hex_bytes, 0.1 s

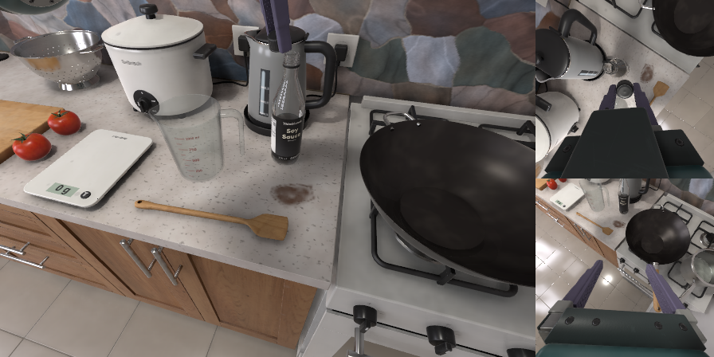R 241 44 -22, -25 74 62, 95 6 31, 80. L 16 122 403, 20 96 18, 38 9 -92, 30. Camera 396, 0 72 69, 100 0 0

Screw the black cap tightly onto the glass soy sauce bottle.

80080080080080080000085A7B48087D7776780FFF
